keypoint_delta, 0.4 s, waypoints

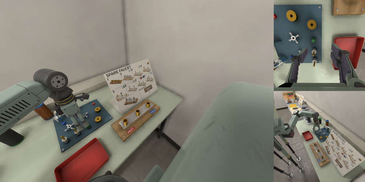R -290 413 267, 1 100 0, 67 -1 -74, 71. Base. Camera 534, 0 63 78, 100 0 0

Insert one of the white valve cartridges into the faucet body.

R447520484498500500499500501 B500500500
